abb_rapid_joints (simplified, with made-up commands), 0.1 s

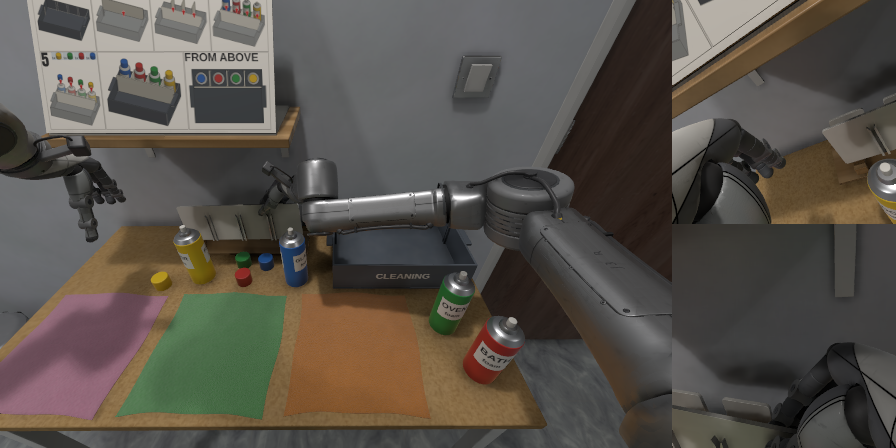R joints 84 27 -84 92 37 -43 122, 709 187 145, 0 67 -75, 100 1 0, 0, tips 17 41 133, 24 57 135, 6 55 134, -11 53 131. L joints 103 101 -94 111 -99 66 -126, 550 432 244, 0 0 -100, -94 -34 0, 104, tips 9 10 133, 25 -112 135, 6 -113 135, -11 -113 131. Torso joints 602. Base. Head 0 38. Camera 142 3 543, 79 0 -62, 0 -100 0
T_ROB_R: MoveAbsJ [83.6,27.5,-84.3,92.2,37.5,-42.7,121.8], v10, fine, tool0;
T_ROB_R: g_MoveTo 0.0;
T_ROB_R: Set_thumb [17.1,41.2,133.4];
T_ROB_R: Set_index [23.8,56.9,135.4];
T_ROB_R: Set_middle [6.3,55.5,134.4];
T_ROB_R: Set_ring [-11.0,53.4,130.5];
T_ROB_L: MoveAbsJ [103.4,101.4,-94.0,110.8,-99.1,66.3,-126.1], v10, fine, tool0;
T_ROB_L: g_MoveTo 103.7;
T_ROB_L: Set_thumb [8.8,9.9,133.1];
T_ROB_L: Set_index [24.9,-112.5,134.8];
T_ROB_L: Set_middle [6.5,-112.6,135.3];
T_ROB_L: Set_ring [-11.4,-113.2,131.3];
Set_torso [602.0];
Set_base [0.0,0.0,0.0];
Set_head [0.1,38.0];

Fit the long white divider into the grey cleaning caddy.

T_ROB_R: MoveAbsJ [82.7,28.5,-83.2,93.2,36.6,-42.0,122.5], v50, fine, tool0;
T_ROB_R: Set_thumb [20.0,75.8,115.6];
T_ROB_R: Set_index [20.6,35.1,124.2];
T_ROB_R: Set_middle [5.8,47.9,130.5];
T_ROB_R: Set_ring [-10.9,49.8,129.0];
Set_base [0.1,-0.1,0.0];
Set_head [0.0,38.0];
